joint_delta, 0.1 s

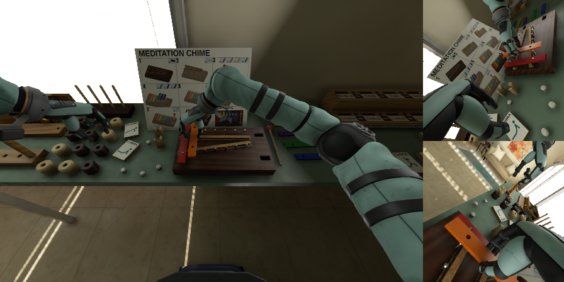R joints 91 31 -56 79 116 -81 -6, 557 64 871, 1 0 -100, 0 100 0, 19, tips 12 21 105, 18 53 105, 4 53 106. L joints 66 105 -41 120 122 -61 20, 492 302 949, 0 0 -100, -82 58 0, 17, tips 12 -19 105, 12 -60 106, 5 -37 62. Torso joints 134. Base. Head 0 34. Camera 226 2 1235, 64 0 -77, 0 -100 0

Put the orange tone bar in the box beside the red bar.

R496499499500493504496485t502512497i500494498m500495498 L500500500500500500500501t500500500i500500500m500500500 B500500500 E500500
